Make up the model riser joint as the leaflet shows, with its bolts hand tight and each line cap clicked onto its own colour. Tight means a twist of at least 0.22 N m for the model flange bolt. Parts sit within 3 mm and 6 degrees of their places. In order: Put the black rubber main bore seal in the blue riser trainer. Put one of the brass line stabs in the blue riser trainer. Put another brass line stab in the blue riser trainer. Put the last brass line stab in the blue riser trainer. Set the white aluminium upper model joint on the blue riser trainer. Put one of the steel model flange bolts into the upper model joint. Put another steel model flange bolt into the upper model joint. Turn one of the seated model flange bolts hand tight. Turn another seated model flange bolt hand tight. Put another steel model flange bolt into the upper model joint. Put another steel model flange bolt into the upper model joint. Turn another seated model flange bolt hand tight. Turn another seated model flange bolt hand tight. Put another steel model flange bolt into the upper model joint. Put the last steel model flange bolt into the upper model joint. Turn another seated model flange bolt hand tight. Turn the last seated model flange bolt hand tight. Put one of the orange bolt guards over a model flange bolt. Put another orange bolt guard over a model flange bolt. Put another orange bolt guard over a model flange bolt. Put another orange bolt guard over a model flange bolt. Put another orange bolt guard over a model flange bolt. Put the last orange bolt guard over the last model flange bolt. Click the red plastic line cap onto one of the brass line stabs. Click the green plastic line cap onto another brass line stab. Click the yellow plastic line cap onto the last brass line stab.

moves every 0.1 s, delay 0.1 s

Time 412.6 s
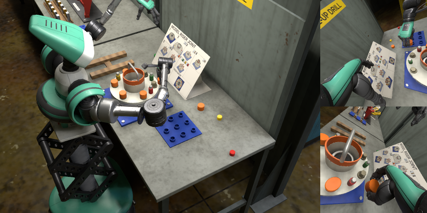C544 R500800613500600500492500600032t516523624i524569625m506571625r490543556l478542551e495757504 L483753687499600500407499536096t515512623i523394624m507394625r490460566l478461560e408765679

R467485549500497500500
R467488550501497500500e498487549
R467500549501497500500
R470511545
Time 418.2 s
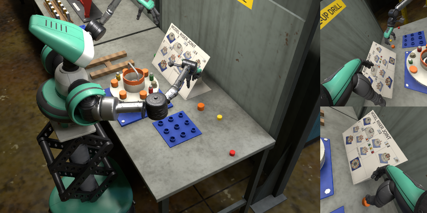C544 R545808611500600500534500594051t515514624i524579625m506580625r490540566l478539560e497759516 L483753687499600500407499536096t515512623i523394624m507394625r490460566l478461560e408765679

R534539482500507500500
R526544486500506499500
R516542491
R508535495500502499500
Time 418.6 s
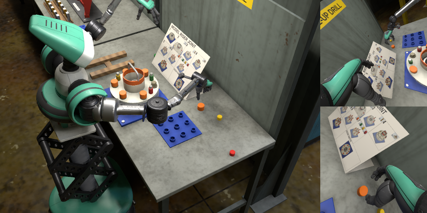C544 R558825604500600500543500590051t515514624i524579625m506580625r490540566l478539560e497766517 L483754687499600500407499536096t515512623i523394624m507394625r490460566l478461560e408765679

R503524498e500508504
R500514500
R500505500
R499502500
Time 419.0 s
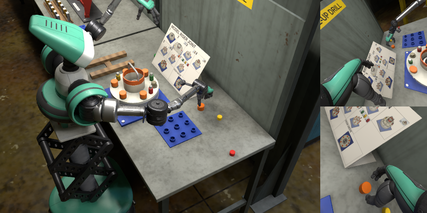C544 R560834603500600500544500590051t515514624i524579625m506580625r490540566l478539560e497771519 L483753687499600500407499536096t515512623i523394624m507394625r490460566l478461560e408765679

hold
hold
hold
R499507502
R499516504
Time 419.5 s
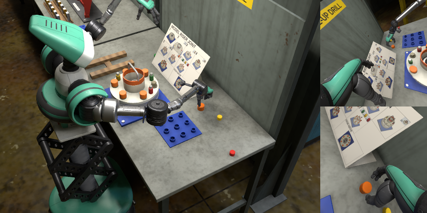C544 R559834603501600500544500590051t515514624i524579625m506580625r490540566l478539560e497771518 L483753687499600500407499536096t515512623i523394624m507394625r490460566l478461560e408765679

R499521503500500501500
R499520501
R499515501
R500510500
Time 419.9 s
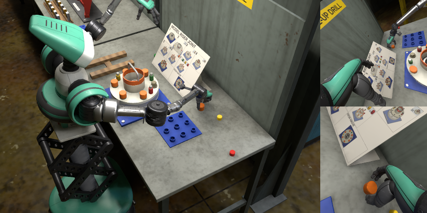C544 R559843604499600500544500590051t515514624i524579625m506580625r490540566l478539560e496775521 L483754687499600500407499536096t515512623i523394624m507394625r490460566l478461560e408765679

R500504500
hold
hold
Rt500503500i500497500m500497500
R500501499t500508500i500492500m500491500
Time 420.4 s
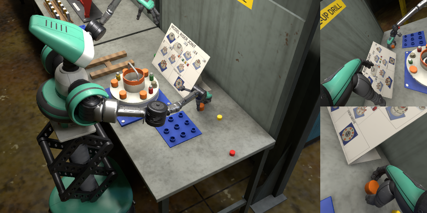C544 R559844604500600500544500590051t515514624i524579625m506580625r490540566l478539560e496777522 L483753687499600500407499536096t515512623i523394624m507394625r490460566l478461560e408765679

Rt500505500i500495500m500494500
R500501500t500509499i499496499m500496499r500500499l501500499
Rt500500501i500498500m500498500r501500500l501500500
R499501500t500503500i500496500m500495500
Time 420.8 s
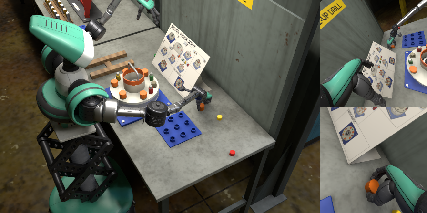C544 R559845604500600500544500590037t515521624i524573625m506573625r490540566l479539559e496777522 L483753687499600500407499536096t515512623i523394624m507394625r490460566l478461560e408765679

R499500500t500497500m500501500
Rt500504499i500499500m500499499r499500500
R500498500t501517497i499495499m500493498r499500498l500501498
Rt502524494i499491498m500489497r500500497l500500497
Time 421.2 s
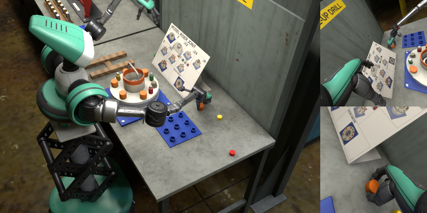C544 R559845604500600500544500590035t515521624i524570625m506572625r490540566l479539560e496777522 L483753687499600500407499536096t515512623i523394624m507394625r490460566l478461560e408765679

R500498500t501518496i499492498m500490497r500500497l501500497
R500497500t501518495i499490497m499489496r500500497l501500497
R500490500t501517496i498491498m499489497r500500497
R498481500t501516496i499492498m500490497r500500497l500500498
